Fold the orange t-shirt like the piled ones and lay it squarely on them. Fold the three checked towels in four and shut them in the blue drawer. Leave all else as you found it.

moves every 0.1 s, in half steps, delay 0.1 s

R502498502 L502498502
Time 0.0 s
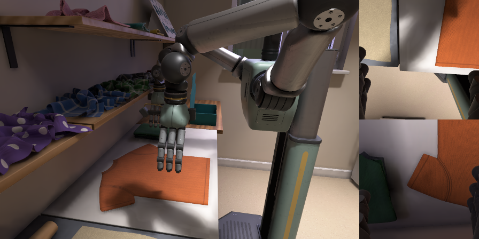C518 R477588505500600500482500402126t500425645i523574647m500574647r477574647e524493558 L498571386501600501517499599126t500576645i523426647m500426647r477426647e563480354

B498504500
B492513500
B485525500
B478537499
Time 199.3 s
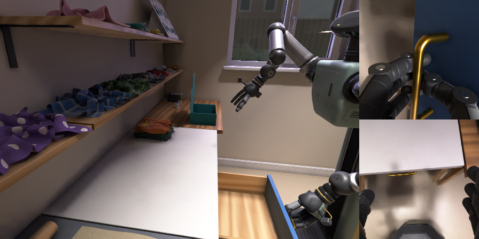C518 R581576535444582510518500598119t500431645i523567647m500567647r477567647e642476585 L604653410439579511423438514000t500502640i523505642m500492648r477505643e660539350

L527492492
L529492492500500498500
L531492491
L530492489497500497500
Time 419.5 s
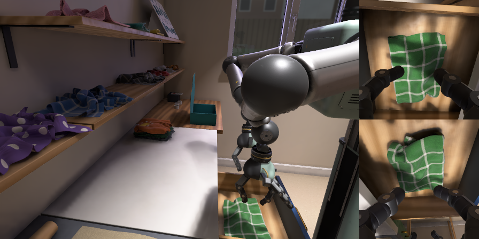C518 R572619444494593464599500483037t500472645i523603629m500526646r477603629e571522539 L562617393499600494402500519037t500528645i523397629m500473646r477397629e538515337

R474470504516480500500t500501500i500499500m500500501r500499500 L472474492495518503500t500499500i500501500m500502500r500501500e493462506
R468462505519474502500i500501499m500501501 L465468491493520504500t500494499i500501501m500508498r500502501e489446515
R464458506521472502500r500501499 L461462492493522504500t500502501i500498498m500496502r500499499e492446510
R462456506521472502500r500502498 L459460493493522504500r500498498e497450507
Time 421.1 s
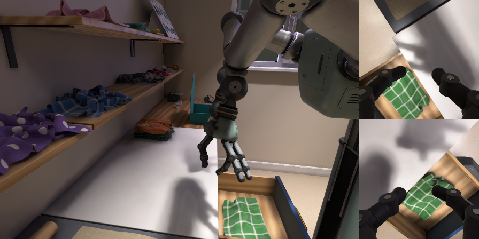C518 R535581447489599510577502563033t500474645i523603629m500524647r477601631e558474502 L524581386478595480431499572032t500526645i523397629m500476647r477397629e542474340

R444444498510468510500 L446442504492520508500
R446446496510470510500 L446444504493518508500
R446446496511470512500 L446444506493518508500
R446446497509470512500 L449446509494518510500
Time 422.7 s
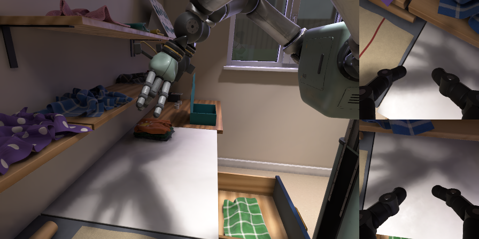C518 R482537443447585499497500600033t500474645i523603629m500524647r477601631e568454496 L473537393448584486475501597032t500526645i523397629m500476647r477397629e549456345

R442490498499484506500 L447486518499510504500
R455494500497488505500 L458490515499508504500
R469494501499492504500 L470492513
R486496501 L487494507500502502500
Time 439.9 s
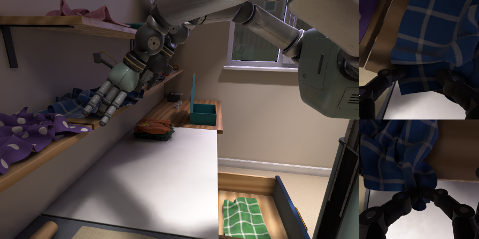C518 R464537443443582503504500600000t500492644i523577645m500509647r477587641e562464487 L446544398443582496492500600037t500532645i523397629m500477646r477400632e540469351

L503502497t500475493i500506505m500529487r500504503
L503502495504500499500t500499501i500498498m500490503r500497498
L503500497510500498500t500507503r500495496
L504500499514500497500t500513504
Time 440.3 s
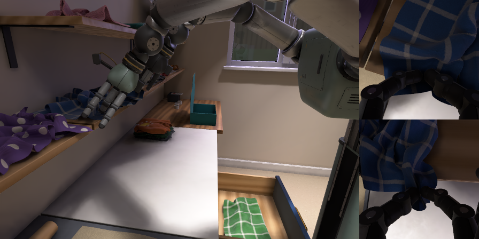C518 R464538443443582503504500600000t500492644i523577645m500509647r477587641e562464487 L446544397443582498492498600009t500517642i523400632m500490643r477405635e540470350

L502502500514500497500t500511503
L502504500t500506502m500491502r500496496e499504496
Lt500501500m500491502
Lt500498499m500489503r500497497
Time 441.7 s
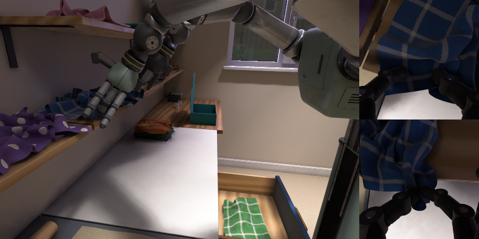C518 R464537443443582503504500600000t500492644i523577645m500509647r477587641e562464487 L446543398443582501492493599031t500526645i523397629m500477646r477401632e541470348

L503508495500500498500
hold
Lt500498500m500495502r500496497
L502508498t500495500m500503501
L502508500m500505500
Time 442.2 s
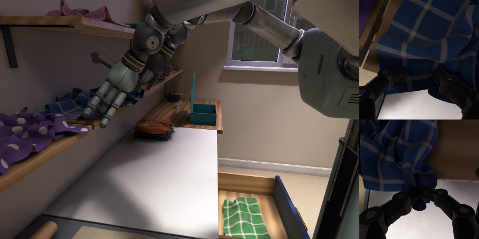C518 R464537443443582503504500600000t500492644i523577645m500509647r477587641e562464487 L446543398443582501492494600031t500526645i523397629m500476647r477400632e541470348

Lt500495500m500505500
L501508506t500495500m500505500
L502508510t500495500
Lt500495500m500504500
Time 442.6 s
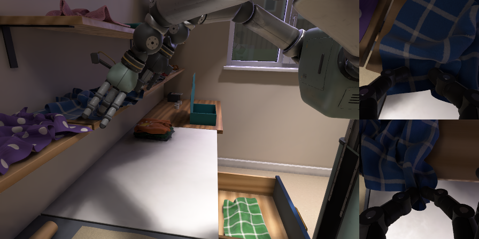C518 R464537442443582503504499600000t500492644i523577645m500509647r477587641e562464487 L446544397443582500492494599022t500520645i523397629m500480646r477397629e541470348

L502506510t500495500m500504500
L502506510t500495500
Lt500495500m500504500
L504506507t500495500
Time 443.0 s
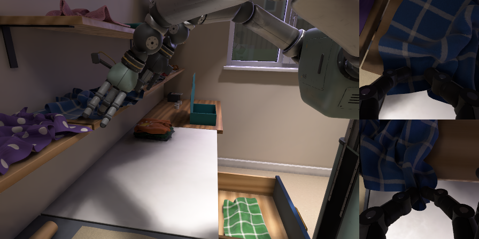C518 R464537443443582503504500600000t500492644i523577645m500509647r477587641e562464487 L446544398443583500492494599014t500515645i523397629m500483646r477397629e540470349

L504506509t500495500
L502506510t500495500m500504501
L502506508t500495500
L502506508t500494500m500504501
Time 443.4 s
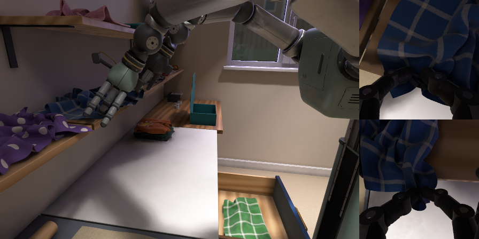C518 R464537442443582503504500600000t500492644i523577645m500509647r477587641e562464487 L446544399443582501492494599008t500510645i523397629m500484646r477397629e540470350

Lt500494500m500506500
Lt500494500
Lm500506500
Lm500506500
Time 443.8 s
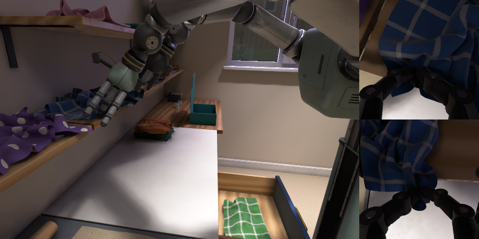C518 R464537443443582503504500600000t500492644i523577645m500509647r477587641e562464487 L446543400443582501492494599000t500504645i523397629m500488647r477397629e540470350

Lm500506499
Lm500507499
Lm500507499
Lm500507499
Lm500508499
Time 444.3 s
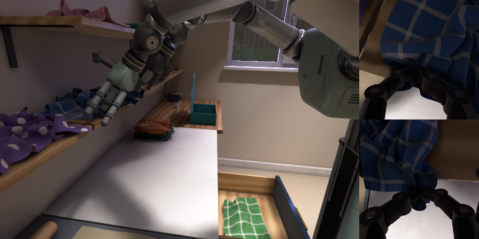C518 R464537442443582503504500600000t500492644i523577645m500509647r477587641e562464487 L446543400443582501492493599000t500504646i523397629m500491648r477397629e540470350

Lm500508499
Lt500497498m500505498
Lt500485491i500502502m500523487r500503502
L503508503t500473483i500505504m500539473r500506505
L503502503t500467475i500506505m500548460r500506505
L505494503498500500500i500506505r500506505
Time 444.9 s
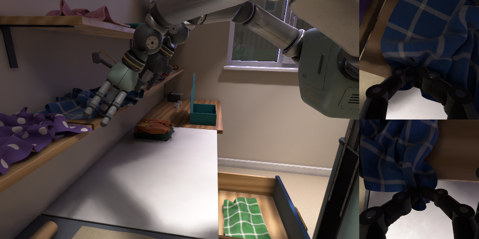C518 R464538443443582503504500600000t500492644i523577645m500509647r477587641e562464487 L446543400443582501492494599000t500503645i523400631m500492647r477401632e540470350

L509484502496500501500i500506505r500506505
L510474500496500501500t500471479i500507505m500546464r500507505
L514474499496502501500t500476484i500507504m500540472r500507504
L518478496496502501500t500473482i500507504m500543468r500506504
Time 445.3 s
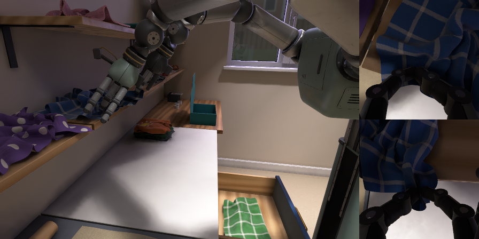C518 R464538443443582503504500600000t500492644i523577645m500509647r477587641e562464488 L447540400443582499492496600000t500502644i523408637m500492648r477409638e541468350

L521480493496502501500t500470479i500507504m500547463r500507504
L525484492496504501500t500498498i500506503m500513495r500505503
L527488492496506501500t500499499i500499500m500511496r500499499
L527490492t500498498i500493496m500512495r500492495
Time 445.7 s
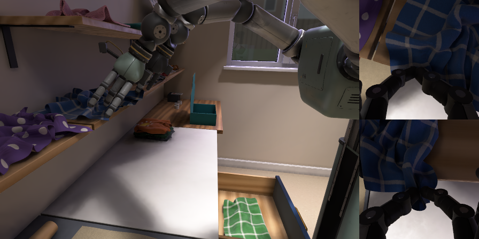C518 R464537443443582503504500600000t500492644i523577645m500509647r477587641e562464487 L452537398443582498495499600000t500504645i523416642m500492648r477416643e543465348

L523494495498504500500t500490495i500498499m500521490r500497498
L518496496t500490494i500507504m500519490r500507504
L512498497t500493496i500507504m500515493r500507504
Lt500496497i500507504m500511495r500507504
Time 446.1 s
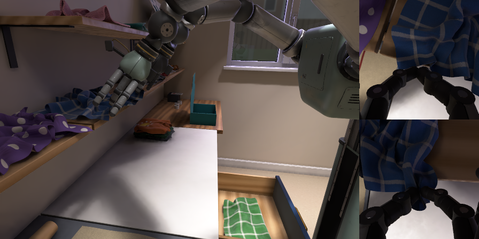C518 R464537442443582503504500600000t500492644i523577645m500509647r477587641e562464487 L455536396442582499497500600000t500505645i523415642m500493648r477415642e545464343

L502498502t500498498i500507503m500508496r500507503
Lt500500499i500504502m500504498r500502501
Lt500499498i500496498m500505497r500496498
L502498502i500491496r500492496
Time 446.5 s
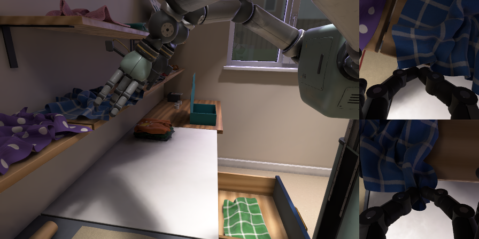C518 R464538443443582503504500600000t500492644i523577645m500509647r477587641e562464487 L456536396442582499497500600000t500507645i523422645m500493647r477421645e545464343

L494498501498496500500i500491495r500492495
L484498501496492501500i500494496r500494496
L474500504494488501500i500496497m500504498r500496497
L466500501494482501500i500497498r500497498
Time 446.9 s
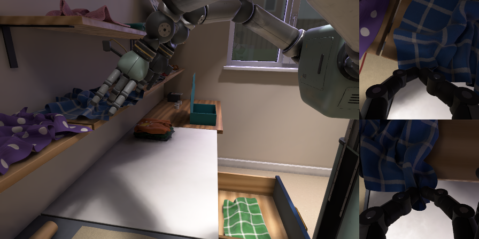C518 R464537442443582503504500600000t500492644i523577645m500509647r477587641e562464487 L453536396442582495493502600000t500508644i523412640m500494647r477412640e544464346

L464500502493480504500
L466502501493480504500
L471506500495484503500
L477512499
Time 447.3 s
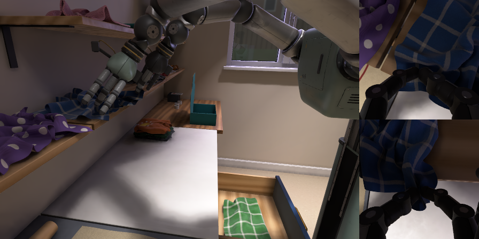C518 R464538443443582503504500600000t500492644i523577645m500509647r477587641e562464487 L444537396443580483479506598000t500508644i523410639m500494647r477410638e540466359

L483516498r500499500
L491520498500498500500
L500520500t500483493i500498499m500521488r500499499
L503516503t500472485i500501501m500536474r500502501e492524500
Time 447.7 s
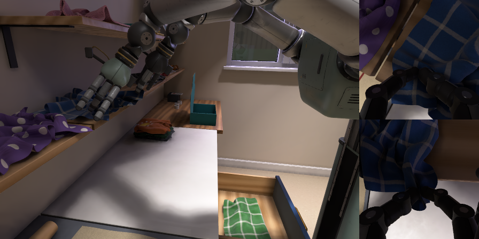C518 R464538442443582503504500600000t500492644i523577645m500509647r477587641e562464487 L441541395444580481476507597000t500507644i523410638m500494646r477409638e538469363

L504512501t500476488i500507504m500531480r500505503
L504508499t500483493i500507504m500524487r500507504
Li500507504r500507504
L502500502t500482491i500507503m500528484r500507504
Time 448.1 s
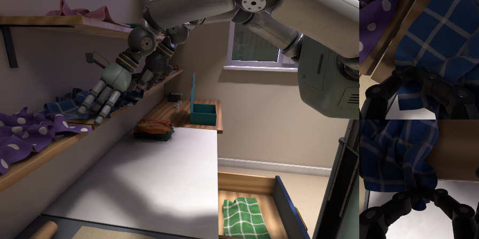C518 R464537443443582503504500600000t500492644i523577645m500509647r477587641e562464487 L441544395443580481476507597000t500503644i523415642m500492647r477414641e537472362

Lt500479489i500506503m500533480r500506503
Lt500476486m500537475
L504500499t500472482m500543468r500503501
L510500498t500470479m500547463
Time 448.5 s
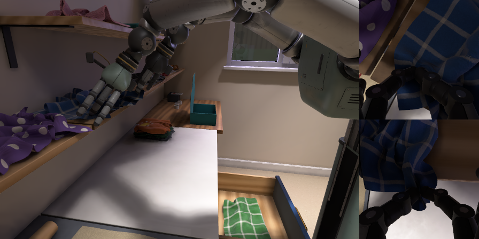C518 R464538443443582503504500600000t500492644i523577645m500509647r477587641e562464487 L441544395443580481476507597000t500502644i523421645m500492648r477421645e537472362

L518500496t500469478i500501500m500548460
L520500496
L522500497
L522500499
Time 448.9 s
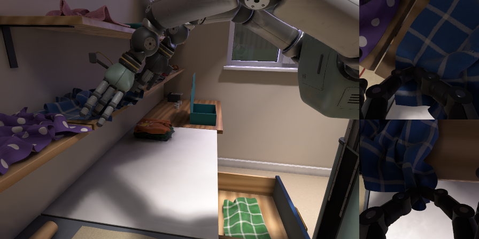C518 R464538443443582503504500600000t500492644i523577645m500509647r477587641e562464487 L443544394443580481476507597000t500501644i523423645m500492648r477422645e537471360

L520500498
L520500498
L520500498
L514500499
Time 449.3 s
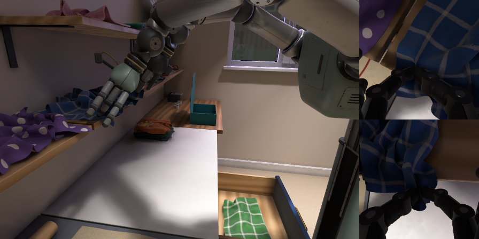C518 R464538443443582503504500600000t500492644i523577645m500509647r477587641e562464487 L447544394443580481476507597000t500501644i523422645m500492648r477422645e538470357

hold
hold
hold
hold
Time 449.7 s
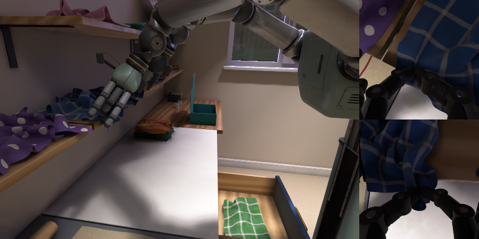C518 R464538443443582503504500600000t500492644i523577645m500509647r477587641e562464487 L448544393443580480476507597000t500501644i523422645m500492648r477422645e538470356

hold
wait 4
L505492503t500475482i500498499m500544466r500498499
L507486503t500495494i500488494m500521485r500489494
L509476502t500521501i500484491m500490498r500483490
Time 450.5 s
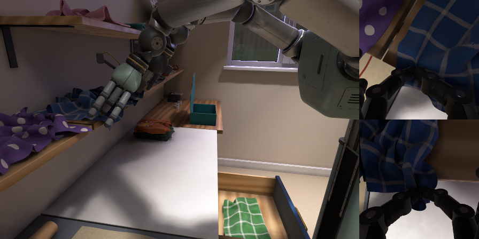C518 R464538443443582503504500600000t500492644i523577645m500509647r477587641e562464487 L448544393443580480476507597000t500501644i523422645m500492648r477422645e538470356

L511472502t500530501i500481488m500478499r500481488
L515476501505500503500t500525502i500485489r500485489
L518484498511498506500t500517500i500491493r500492494
L521490493518498508500t500508500i500495496r500495496
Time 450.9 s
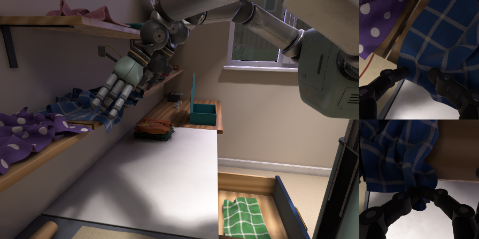C518 R464538443443582503504500600000t500492644i523577645m500509647r477587641e562464487 L450539394443580482476505597031t500524645i523402633m500476646r477402633e540467354

L523494493525496511500
L527496492529496512500
L531496491529496512500
L533496493527496512500
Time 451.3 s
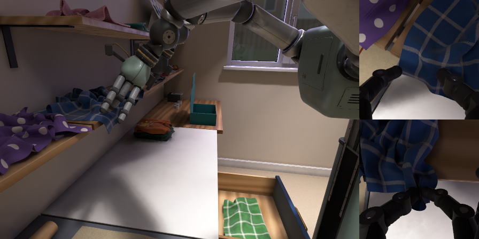C518 R464538442443582503504500600000t500492644i523577645m500509647r477587641e562464487 L454538392437577494474487596044t500532645i523397629m500470646r477397629e544469340

L533498493527496512500
L533498491529496510500
L533498491529496510500
L531502491526494515500
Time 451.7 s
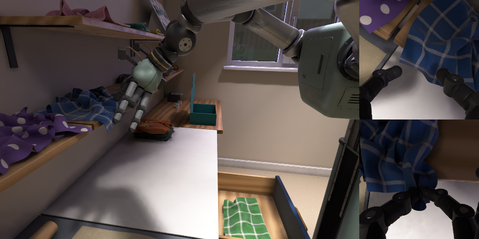C518 R464538443443582503504500600000t500492644i523577645m500509647r477587641e562464488 L461538390430571507473464589044t500532645i523397629m500470646r477397629e551474324

L531506491524492517500
L531512491522490518500
L531518491522488516500
L527522492520488516500
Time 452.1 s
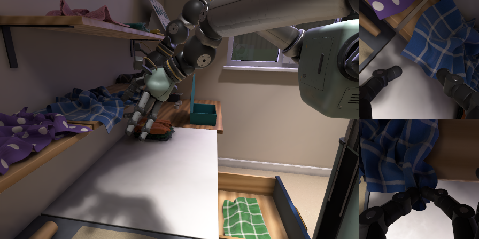C518 R464537442443582503504500600000t500492644i523577645m500509647r477587641e562464488 L467539388421560515474445579044t500532645i523397629m500470646r477397629e558482312

L525522492518490515500
L520518496513492512500
L516512497510494508500
hold
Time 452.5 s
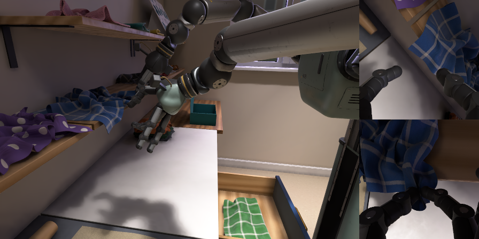C518 R464538442443582503504500600000t500492644i523577645m500509647r477587641e562464488 L471544387414549515474433569044t500532645i523397629m500470646r477397629e562489306

L504500501
hold
hold
L503500503505500505500
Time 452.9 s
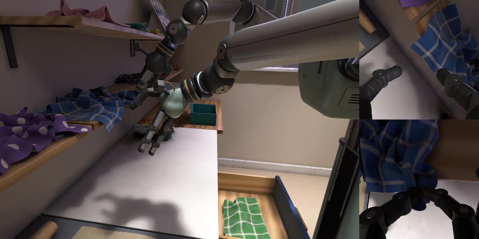C518 R464538443443582503504500600000t500492644i523577645m500509647r477587641e562464488 L472545386413547516474431568044t500532645i523397629m500470646r477397629e563491305

L505504503508498508500
L504510501513498512500
L502512502518498517500
L500514502521496520500
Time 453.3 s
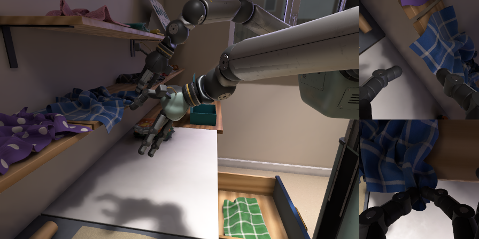C518 R464538443443582503504500600000t500492644i523577645m500509647r477587641e562464488 L472546387411541518478426563044t500532645i523397629m500470646r477397629e565494303

L500516502521494520500
L498518502523494522500e487554505
L495516503524496523500e481562516
L492514502524496523500
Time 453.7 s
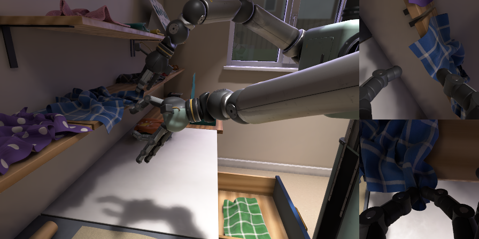C518 R464538443443582503504500600000t500492644i523577645m500509647r477587641e562464488 L471549387405525520488414550044t500532645i523397629m500470646r477397629e565504302

L495514503524496525500
L493514508524496525500
L490514508526496525500e465560545
L485512507526500523500e476564540
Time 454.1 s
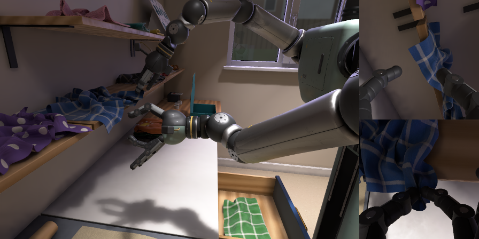C518 R464538443443582503504500600000t500492644i523577645m500509647r477587641e562464488 L469552387402504519503406534044t500532645i523397629m500470646r477397629e558515309

L481512508526500523500e484566538
L477508509524502523500e488562537
L477508509521502520500e492558537
L475502509513500513500e495540526
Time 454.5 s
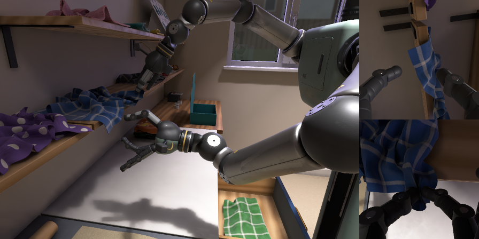C518 R464537442443582503504500600000t500492644i523577645m500509647r477587641e562464488 L464555389403484519519403516044t500532645i523397629m500470646r477397629e555528316

L477498507e497520515
L477498507
L477496507
L477496509
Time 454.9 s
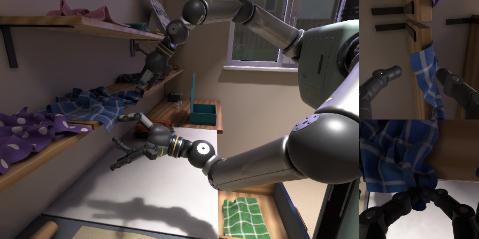C518 R464538443443582503504500600000t500492644i523577645m500509647r477587641e562464488 L458555390404477518525404510044t500532645i523397629m500470646r477397629e554534321

L481498506
L487498505
L491496504
hold
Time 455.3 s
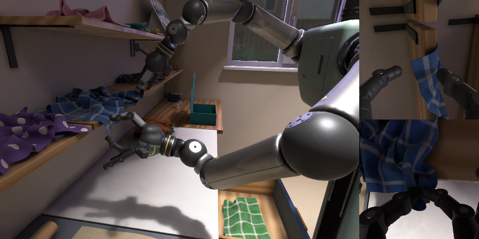C518 R464538443443582503504500600000t500492644i523577645m500509647r477587641e562464488 L453555391404477518525404510044t500532645i523397629m500470646r477397629e552534322

L500498502
L502498502
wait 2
L502494502
L502490502
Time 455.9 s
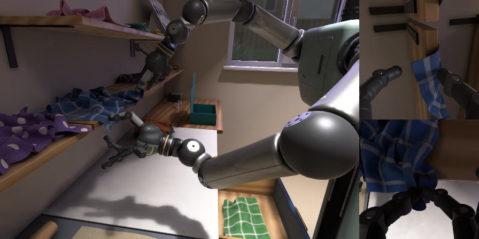C518 R464538443443582503504500600000t500492644i523577645m500509647r477587641e562464488 L453555391404477518525404510044t500532645i523397629m500470646r477397629e552534323

L503486503
L503482503
L503480503
L502480502
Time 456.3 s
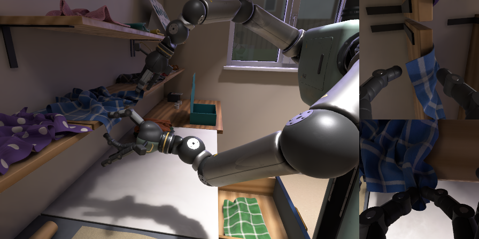C518 R464538443443582503504500600000t500492644i523577645m500509647r477587641e562464488 L453553391404477518525404510044t500532645i523397629m500470646r477397629e552533322

L504482501
L508484500
L515484501
L518484500
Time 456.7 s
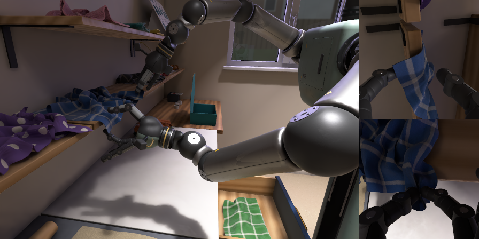C518 R464538443443582503504500600000t500492644i523577645m500509647r477587641e562464488 L453550391404477518525404510044t500532645i523397629m500470646r477397629e552531321

L518486498
L516488499
L513490501
L508492500
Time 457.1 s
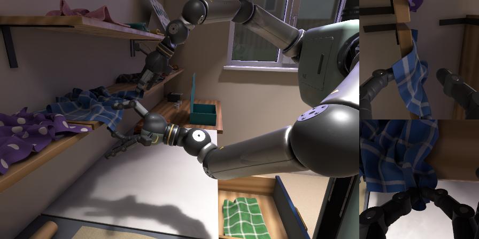C518 R464538443443582503504500600000t500492644i523577645m500509647r477587641e562464488 L456547391404477518525404510044t500532645i523397629m500470646r477397629e554530319

hold
L504498501
hold
hold
hold
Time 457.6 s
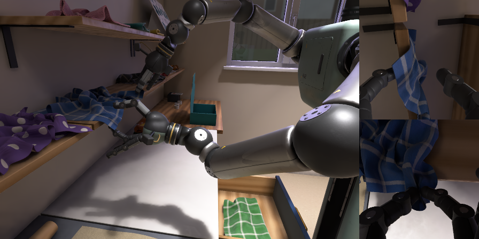C518 R464538443443582503504500600000t500492644i523577645m500509647r477587641e562464488 L457546391404477518525404510044t500532645i523397629m500470646r477397629e554530318

L502498502t500499500m500501500
L502500502t500495500m500504500
L500500502
L500500502t500495500m500504500
L502500502t500495500m500504500
L502502502t500495500m500504500
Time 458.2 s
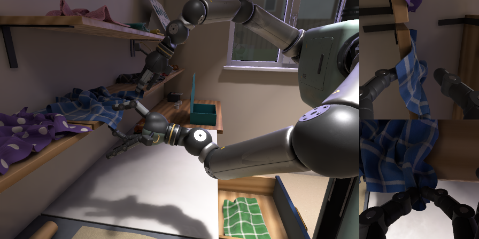C518 R464538443443582503504500600000t500492644i523577645m500509647r477587641e562464488 L457547391404477518525404510036t500528645i523397629m500474646r477397629e554530318

L500502502t500495500m500504500
L501502504t500495500m500504500
L501502504t500495500m500504500
L500502502t500495500m500504500
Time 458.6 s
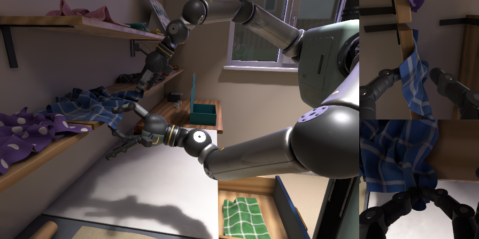C518 R464538443443582503504500600000t500492644i523577645m500509647r477587641e562464488 L456548391404477518525404510026t500522645i523397629m500478646r477397629e554531319

Lt500495500m500504500
L502502502t500495500m500504500e495498505
L502502502t500495500m500504500e495498505
L500500502t500495500m500504500e497498503
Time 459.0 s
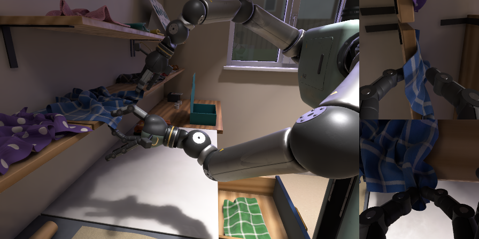C518 R464538443443582503504500600000t500492644i523577645m500509647r477587641e562464488 L456549391404477518525404510016t500517645i523397629m500483646r477397629e553531319

L500500502t500495500m500504500
L502500502t500495500m500504500
Lt500495500m500504500
Lt500495500m500504500
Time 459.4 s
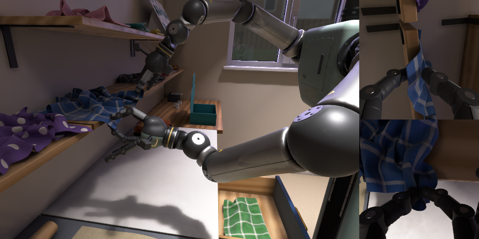C518 R464538443443582503504500600000t500492644i523577645m500509647r477587641e562464488 L456549391404477518525404510006t500511645i523397629m500487646r477397629e553531320

L502498502t500495500m500504500
Lt500495500m500504500
Lt500494500m500505500
Lm500506499
